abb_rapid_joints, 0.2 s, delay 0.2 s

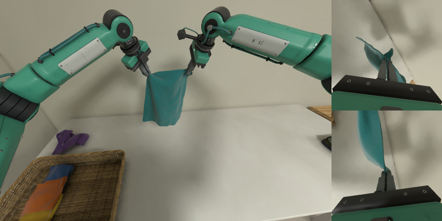R joints 118 38 -93 89 -82 78 -38, 691 -164 464, 45 20 -87, 89 -4 45, 3. L joints 100 23 -68 85 81 -87 -73, 692 29 462, 45 -32 -83, 57 -61 54, 4. Torso joints 639. Base. Head -5 36. Camera 144 -8 645, 80 -7 -59, -9 -100 0
T_ROB_R: MoveAbsJ [117.7,37.9,-93.3,88.8,-82.5,77.7,-37.9], vmax, fine, tool0;
T_ROB_R: g_MoveTo 2.8;
T_ROB_L: MoveAbsJ [99.8,23.0,-67.7,85.0,81.4,-86.7,-73.1], vmax, fine, tool0;
T_ROB_L: g_MoveTo 4.3;
Set_torso [639.1];
Set_base [0.0,0.0,0.0];
Set_head [-5.0,36.0];

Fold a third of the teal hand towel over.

T_ROB_R: MoveAbsJ [117.8,37.9,-93.3,88.9,-82.6,77.6,-37.8], vmax, fine, tool0;
T_ROB_R: g_MoveTo 0.4;
T_ROB_L: MoveAbsJ [99.8,23.0,-67.6,85.0,81.4,-86.7,-72.9], vmax, fine, tool0;
T_ROB_L: g_MoveTo 0.0;
Set_head [-4.9,36.1];
